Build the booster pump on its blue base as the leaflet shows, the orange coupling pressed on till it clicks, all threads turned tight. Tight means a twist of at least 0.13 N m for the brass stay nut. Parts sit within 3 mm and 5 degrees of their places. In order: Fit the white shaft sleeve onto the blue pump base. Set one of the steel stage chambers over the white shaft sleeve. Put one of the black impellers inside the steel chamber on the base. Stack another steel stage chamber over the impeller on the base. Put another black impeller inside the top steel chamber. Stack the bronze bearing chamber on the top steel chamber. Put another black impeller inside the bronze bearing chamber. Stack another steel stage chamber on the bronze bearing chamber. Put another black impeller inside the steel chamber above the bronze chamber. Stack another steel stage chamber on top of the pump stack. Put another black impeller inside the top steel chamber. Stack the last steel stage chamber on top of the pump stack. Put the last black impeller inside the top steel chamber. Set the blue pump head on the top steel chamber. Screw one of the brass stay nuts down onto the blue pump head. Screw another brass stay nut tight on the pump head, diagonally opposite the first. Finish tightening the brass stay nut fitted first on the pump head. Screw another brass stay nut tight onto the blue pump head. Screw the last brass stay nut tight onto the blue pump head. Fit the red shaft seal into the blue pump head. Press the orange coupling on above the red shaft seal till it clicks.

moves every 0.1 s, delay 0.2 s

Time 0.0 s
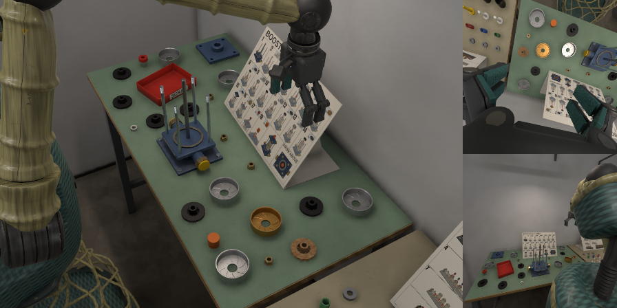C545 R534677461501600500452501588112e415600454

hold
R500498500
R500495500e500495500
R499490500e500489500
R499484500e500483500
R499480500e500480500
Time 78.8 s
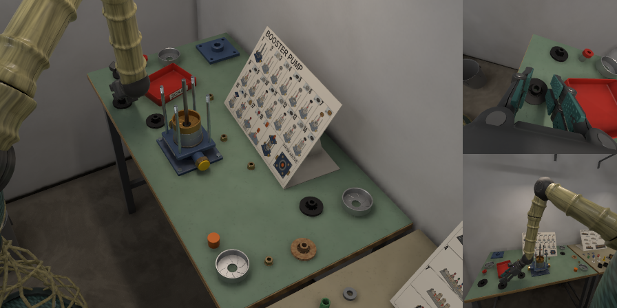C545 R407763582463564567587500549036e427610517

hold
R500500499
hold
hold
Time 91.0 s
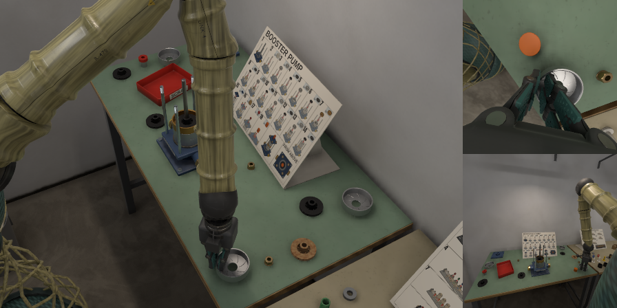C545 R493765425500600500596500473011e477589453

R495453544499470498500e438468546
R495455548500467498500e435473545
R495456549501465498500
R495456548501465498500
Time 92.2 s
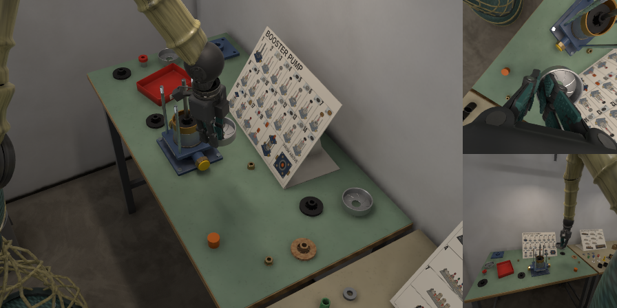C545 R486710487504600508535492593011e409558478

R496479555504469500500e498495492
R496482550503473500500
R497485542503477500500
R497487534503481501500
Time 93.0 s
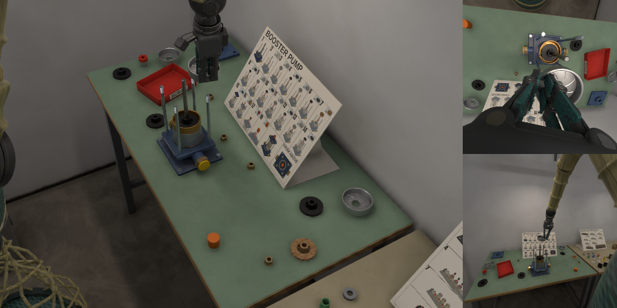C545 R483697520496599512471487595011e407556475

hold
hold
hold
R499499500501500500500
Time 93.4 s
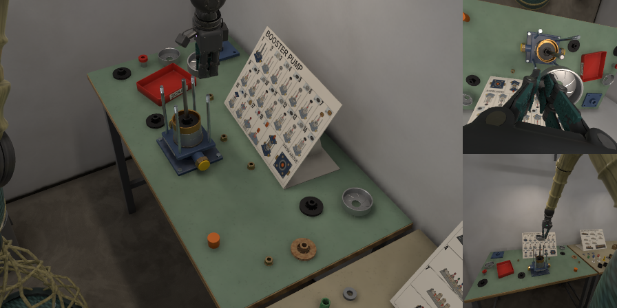C545 R483696522496599513468487594011e408557475

hold
hold
hold
R488499496
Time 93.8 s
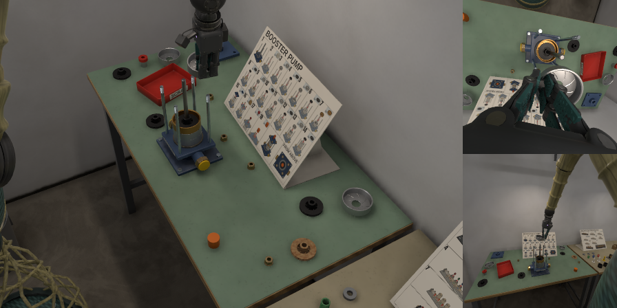C545 R483696522496599513468486594011e408556475

R475500493
R471499492
R474500493
R482507495500500501500e492498500
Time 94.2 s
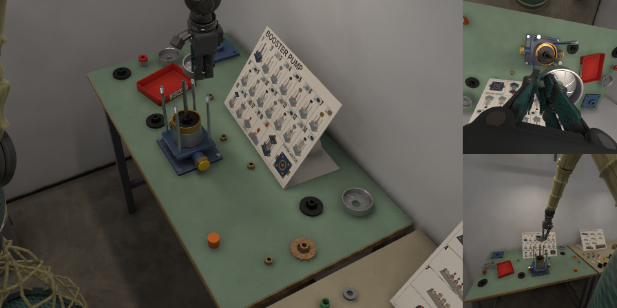C545 R477697520496599513468486594011e403554473

R488515496e501503504
R494519498e510505504
R498521499
R500524499
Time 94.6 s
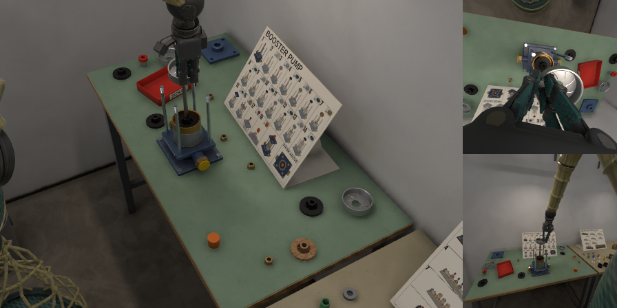C545 R470701518495599513468486594011e402555474

R500528500
R500533500
R499537500
R499539500
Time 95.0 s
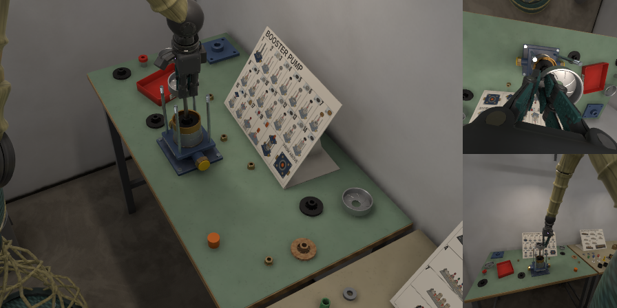C545 R470713518495599513468486594011e412559477

R500538500
R500530499
R499521499
R499514499
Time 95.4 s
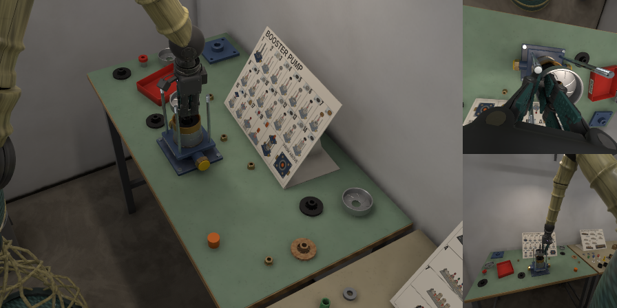C545 R470730518495599513468486594011e426567481

R499511500
R500506500
hold
hold
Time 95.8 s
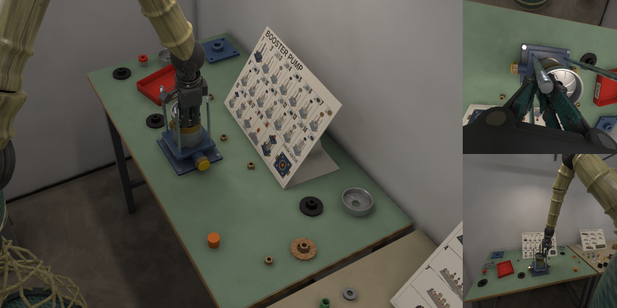C545 R470737518495599513468486594011e431570482

hold
hold
R500500501500500500513
hold
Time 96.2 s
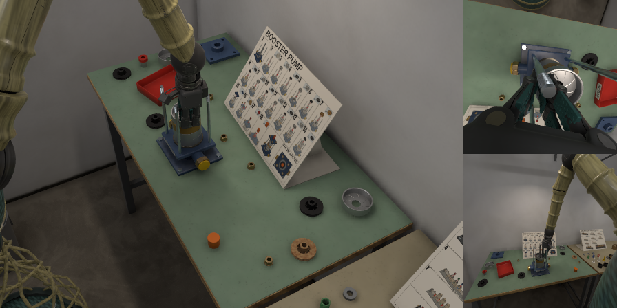C545 R470737518495599513468486594011e431570482

R499499500
R499499499
hold
hold
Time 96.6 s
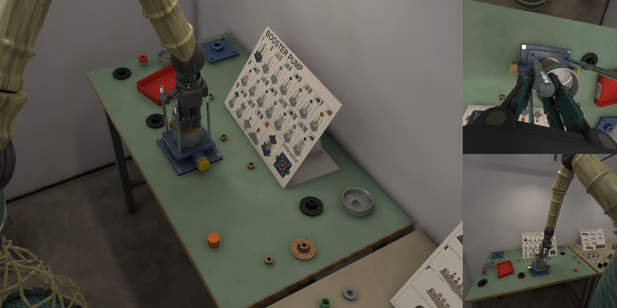C545 R470737518495599513468486594024e431570482

hold
R500490499e489494500
R501480497
R503476493
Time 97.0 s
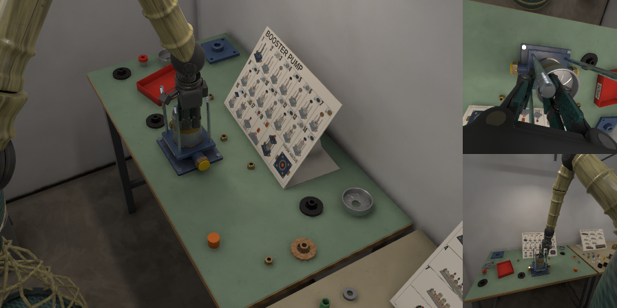C545 R470735518495599513468486594024e429570482

R505479488
R508484483
R512485480
R516484475500502500500
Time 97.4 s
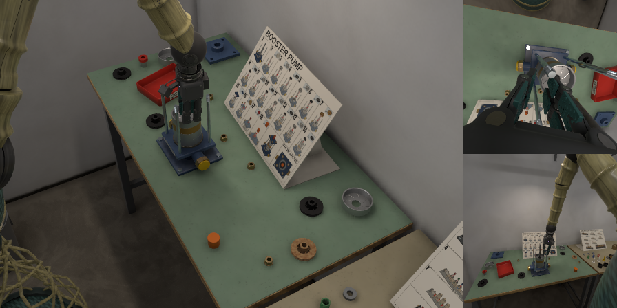C545 R472727513496599513468486594024e425564477

R521484471499507501500
R528496473498519504500
R535510479497531507500e515517516
R541521482497540510500e525527522
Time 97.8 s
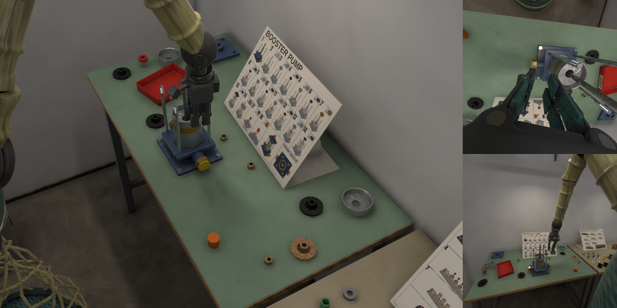C545 R481721501495599513481486597024e428561471

R545524482498545511500e535531517
R547524480501547510500e542530507
R547524479503548510500
R546525480505548510500
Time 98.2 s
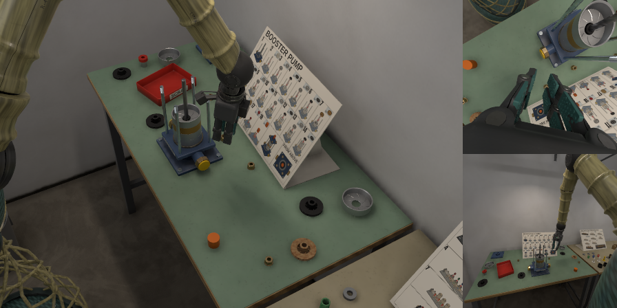C545 R500731493488598517545490589024e442573478

R547525481506548508500
R547524481508548506500e546521471
R547523480510548505500e545520465
R547523480511548503500
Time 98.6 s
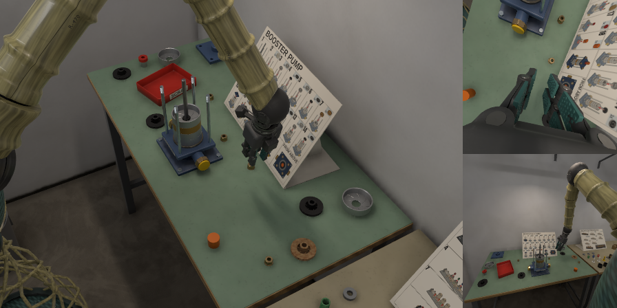C545 R521742485493594533593494536024e462584470

R547523481511547501500
R543521482510543499500e534515454
R538518484509538498500e525516468
R532515487507533497500e517516487
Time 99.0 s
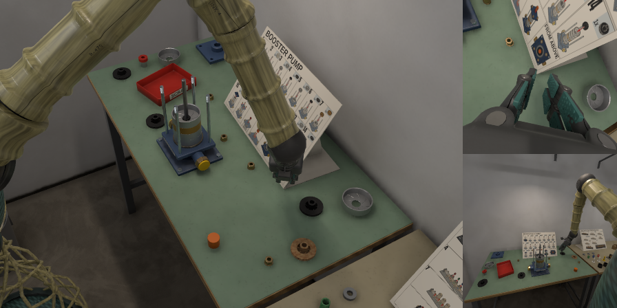C545 R541752477517588545595498469024e480592451

R526512490505528497500e509515505
R519508492504521497500
R513506495503514497500
R506503498501507498500
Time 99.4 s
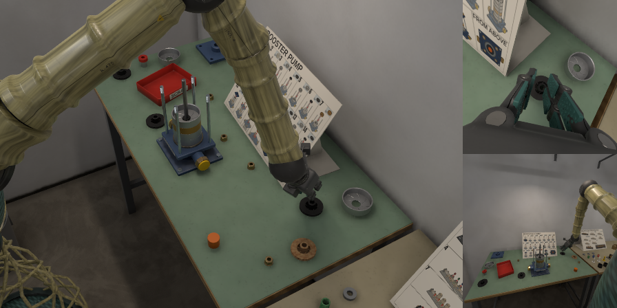C545 R553758471537583541574500433024e485599450

hold
hold
hold
hold
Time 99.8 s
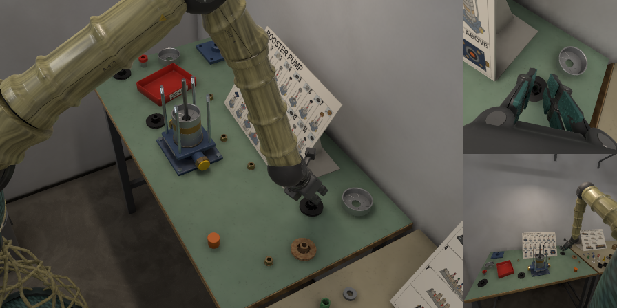C545 R555758471541582540569500428024e485600453

R500499500
hold
hold
hold
hold
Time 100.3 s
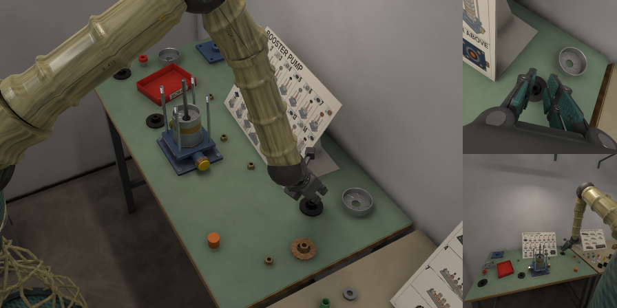C545 R555758471541582540570500428024e485600453

R501507503500500500512
R502515506
R504520508
R505519507
R503512504
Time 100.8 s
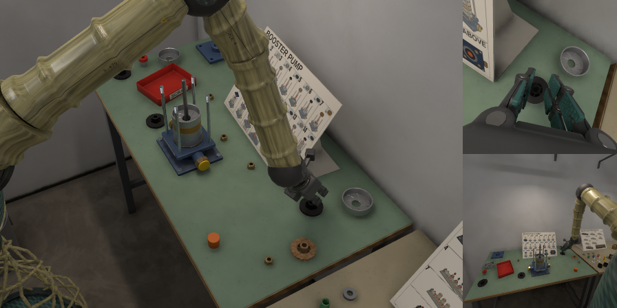C545 R556763472541582540570500428036e487605455

R501503501
hold
hold
hold
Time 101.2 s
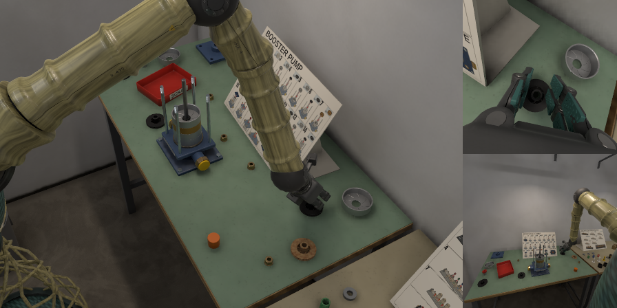C545 R557767474541582540570500428036e488609456

hold
R499499500500501500476
R499499500
hold
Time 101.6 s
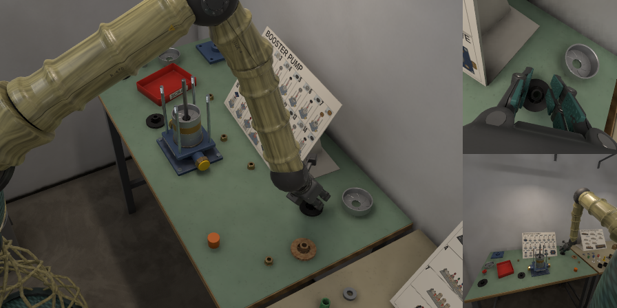C545 R557767474541582540569500428035e488608456

hold
hold
hold
R498490501500499500500
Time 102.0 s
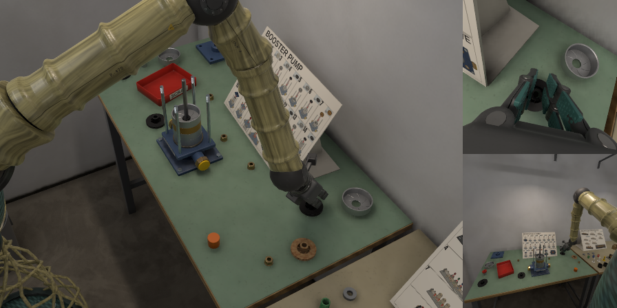C545 R557767474541582539569500428020e488608456

R496474502500498500500
R486460507500494500500
R468455516500486500500
R454457524500480500500
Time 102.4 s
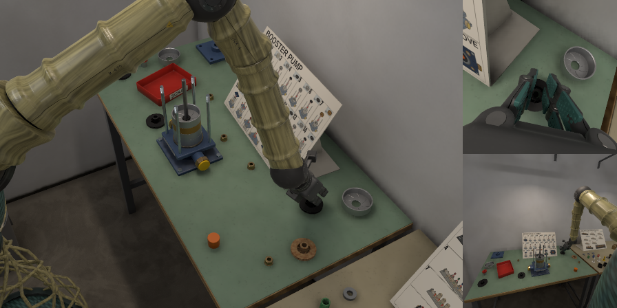C545 R556760474540582540571500429020e484600453

R448460527500477500500e475461487
R447462528500476501500e474463487
R446462528500476501500e473464487
R445461528501476501500e471466491
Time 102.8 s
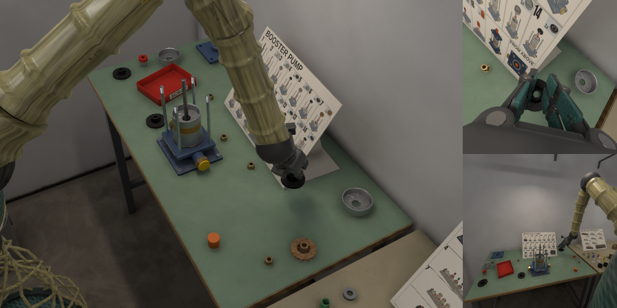C545 R537742484528582550588499452020e473582448

R445461528501476501500e467468498
R445462528500476501500e463470505
R445462528500476501500e459472511
R445462528500476501500e456474514
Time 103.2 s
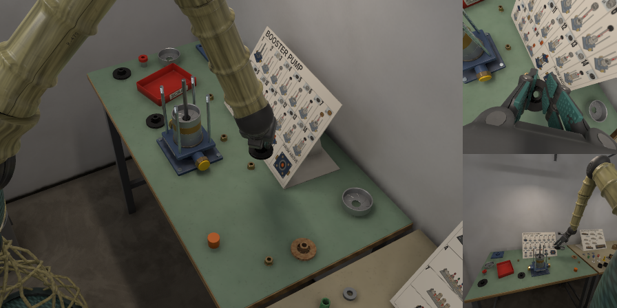C545 R511724497507582557599499489020e459568447

R446462527500476501500e454476514
R448463525500477501500e455479513
R452466524500479501500e459482512
R459471521500481501500e465486509
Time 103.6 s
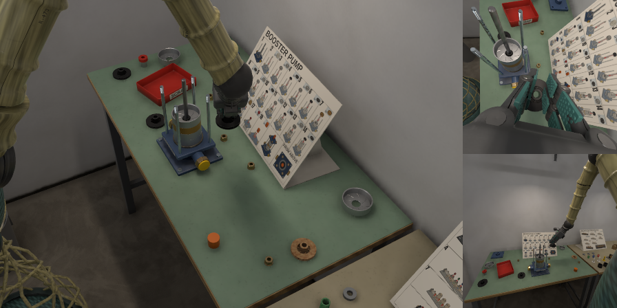C545 R491710507490582556598499519020e439557452

R466477517500484501500e471490506
R474482513501488501500e478493504
R481487510501492501500e485495502
R488492507500495500500e492497501
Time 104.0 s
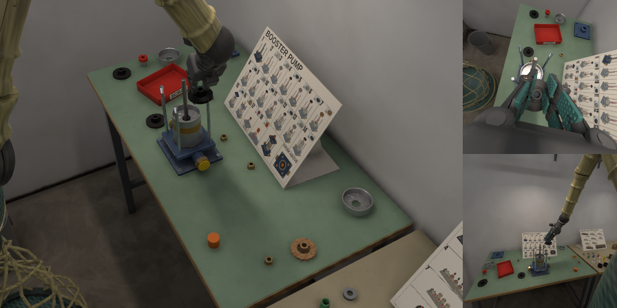C545 R475698515476582552591500543020e426552455

R495497503500497500500e497499501
R499499500
hold
hold
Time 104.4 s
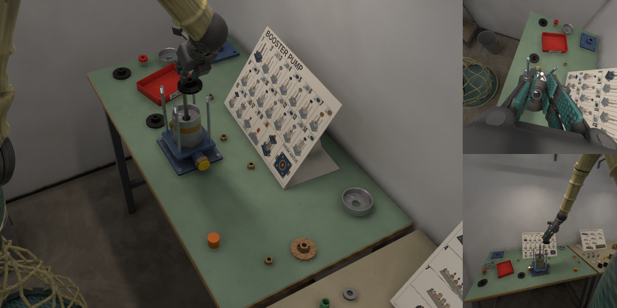C545 R471695517472582550587500549020e423551455

hold
hold
hold
R495501511
R490501522
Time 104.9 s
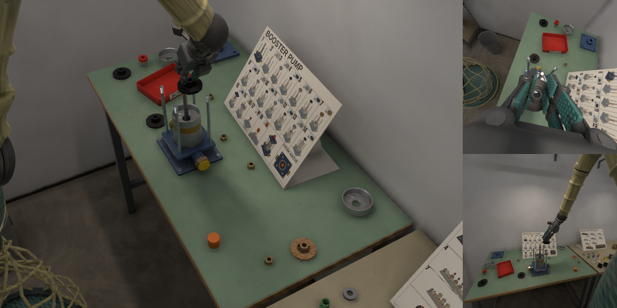C545 R471695517472582550587500549020e423551455

R489501525
R491501520
R493502514
R494503511
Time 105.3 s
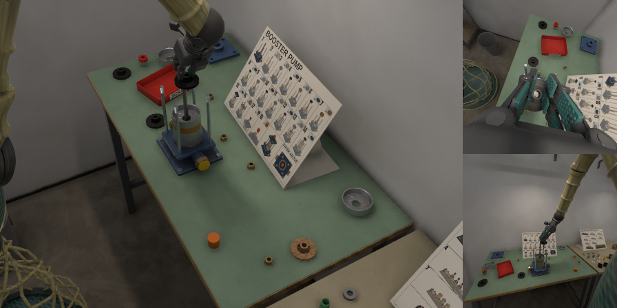C545 R467696525472582550587500549020e421553460

R496505508
R498507504
R500508501
R500510499
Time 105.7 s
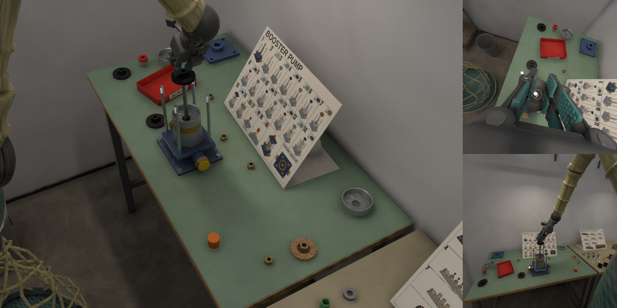C545 R465698529472582550587500549020e422554462

R500514499e509506506
R499519500500500500490
R499526501
R500532500
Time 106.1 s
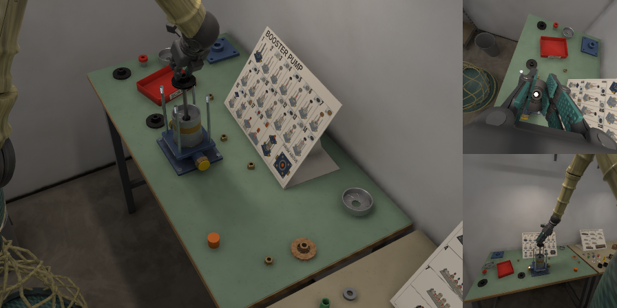C545 R465704529472582550587500549020e426557464

R500540499e532522510
R500544499e535526512
R500541500e532525510
R500533500
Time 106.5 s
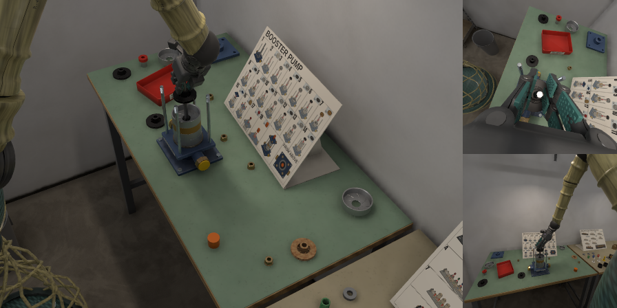C545 R465721529472582550587500549019e440566468

R499523499
R499514500
R500507500
hold
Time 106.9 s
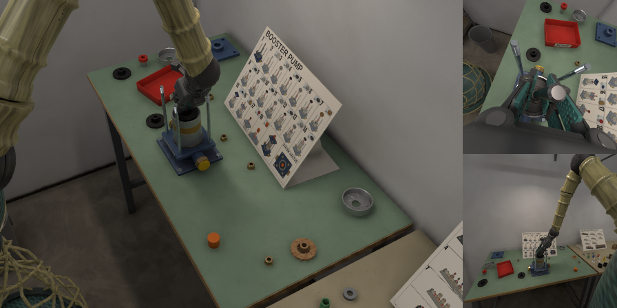C545 R465731529472582550587500549019e449573470

hold
R499499500500500500510
hold
hold
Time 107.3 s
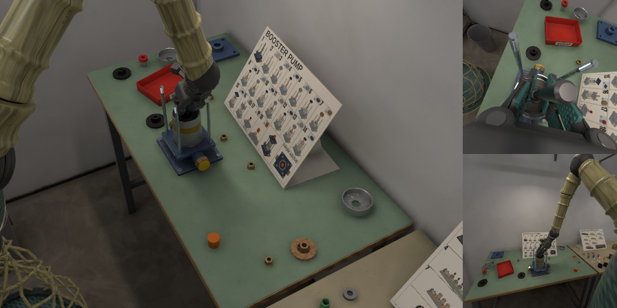C545 R465733529472582550587500549022e449573470

R500500500
R500500500
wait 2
R504484492
R510466482e479476485
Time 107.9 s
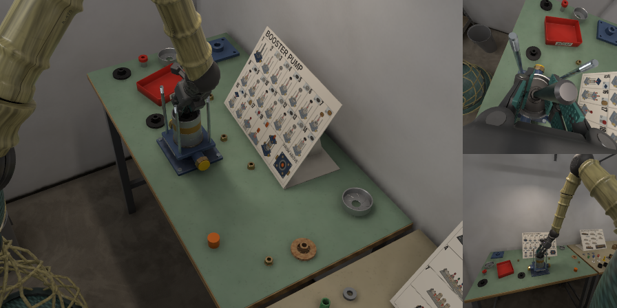C545 R466733529472582550587500549030e449574470

R514452473e471468478
R515448468e469467474
R517448468e469469474
R519455470499500500500
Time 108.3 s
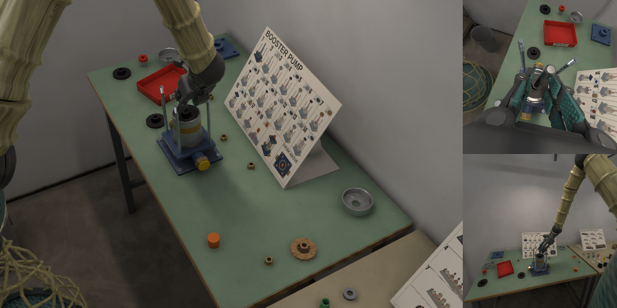C545 R470717521472582551587500548030e439561461

R529477472497500499500
R540500475494500497500
R550519478492500497500e520518519
R555529479492500496500e527526525
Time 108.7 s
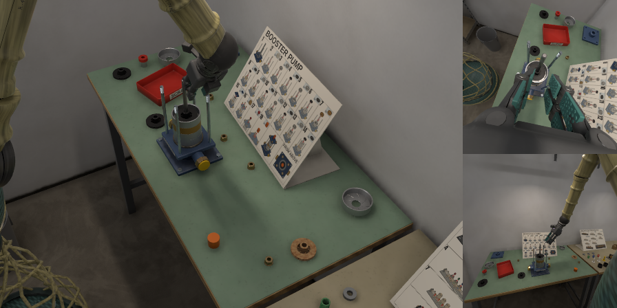C545 R481703508474583549588499548030e434556456

R556533479491500495500
R557534477491500495500
R558534477491500494500
R559535477491500494500e531538522
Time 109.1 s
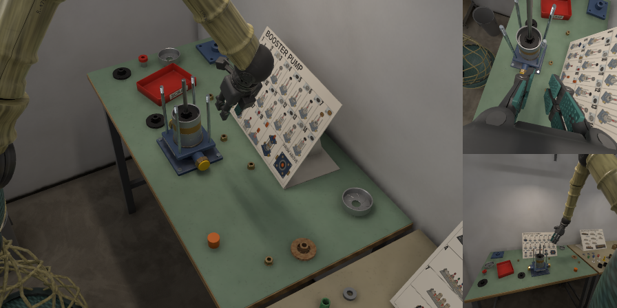C545 R504714499478590538588501548030e447569466

R559535478491500494500e529541522
R558534478491500494500e530543519
R558534477491500494500
R559534477491500494500
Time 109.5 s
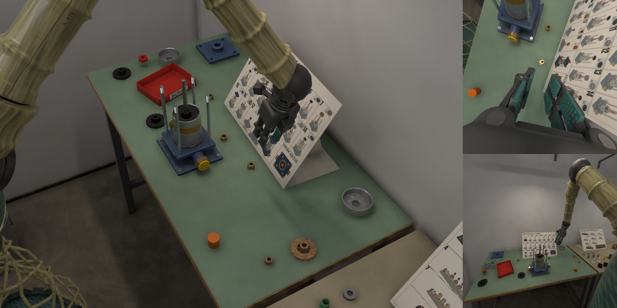C545 R529729489485595526587501549030e460586474

R558534477491501494500
R557533478491501494500e526551512
R553531479491500494500
R547528482492500495500
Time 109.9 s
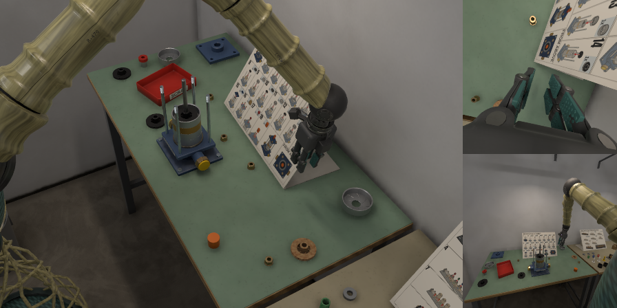C545 R554743479492599513588501548030e473606478

R540523484494500495500
R532519487495500496500
R523514490497500497500
R516509494498500497500
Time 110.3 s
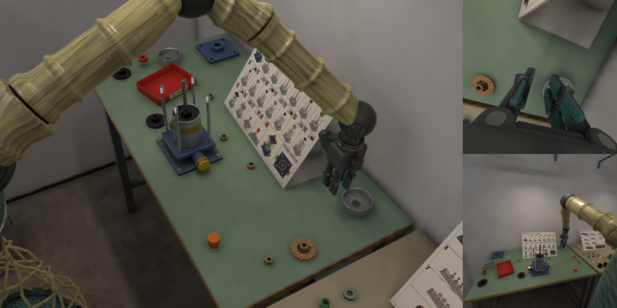C545 R573754472497600503588501548030e481623479

R508504497
hold
hold
hold
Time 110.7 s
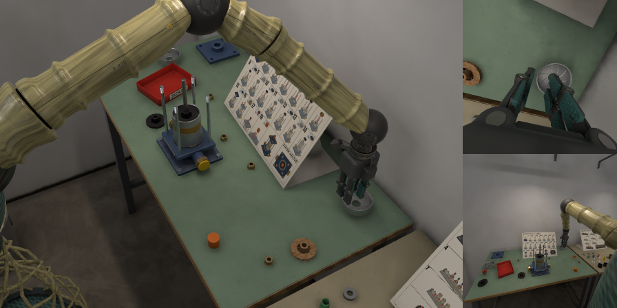C545 R579757470500600500588500548030e483628479

hold
hold
hold
R499513500
R499526500e505521503
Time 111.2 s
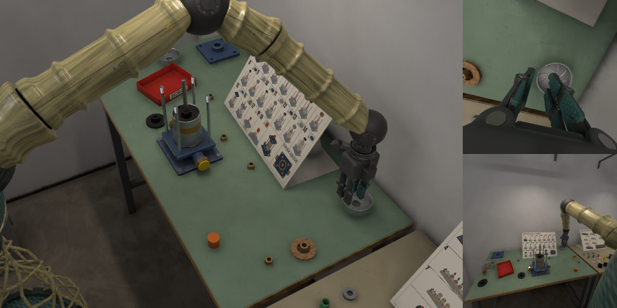C545 R579757470500600500588500548030e483628479

R499530500e505522503
R499523501
R499511501
hold
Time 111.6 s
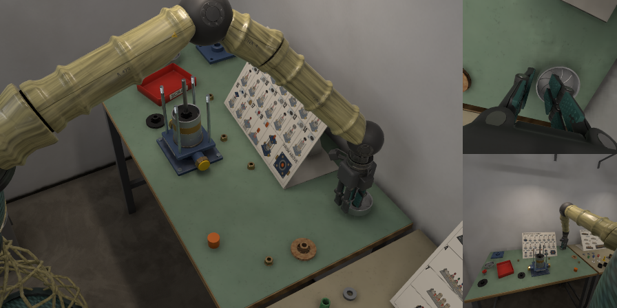C545 R579769470500600500588500548030e485636479

hold
hold
R499499500500500500470
hold
